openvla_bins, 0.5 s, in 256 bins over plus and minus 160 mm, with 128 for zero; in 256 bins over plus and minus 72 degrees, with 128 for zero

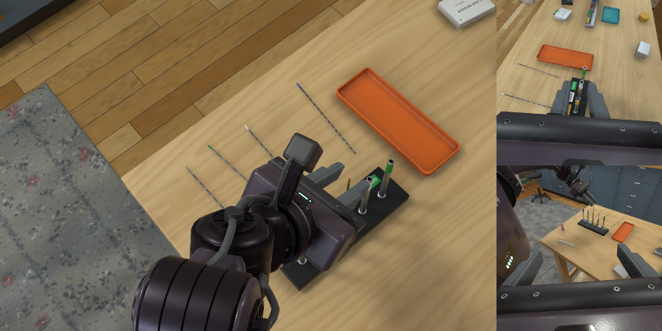R 543 81 381, -86 4 50, 18 -90 39, 110. L 107 19 634, 59 -28 76, 74 57 -36, 24. Camera 750, -9 -45 -89

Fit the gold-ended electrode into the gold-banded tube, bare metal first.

128 128 128 128 128 128 255 113 133 106 128 128 128 56
